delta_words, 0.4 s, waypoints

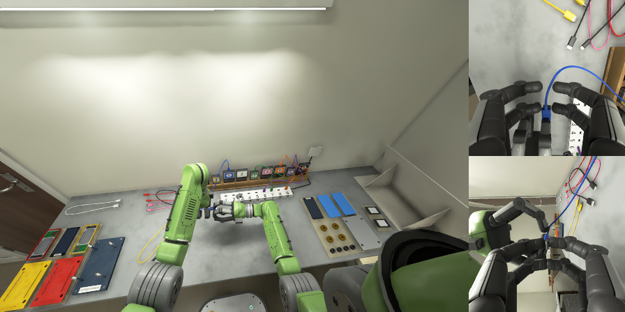R -99 672 332, -100 3 -1, 3 100 0, 3, tips 17 -9 131, 18 10 131, -18 5 129, -18 -5 130. L -135 679 347, 1 100 0, -6 0 100, 13, tips 18 15 130, 18 -14 130, -18 -15 130, -18 15 130. Base. Camera 804, 0 69 72, 100 0 0

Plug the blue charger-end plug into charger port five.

R right 1 away 1 close 3t501523480i501465465m500468469r500532468 L right 0 tipaway 0 open 1t500499500i500500501m500500500r500500500 B500500500
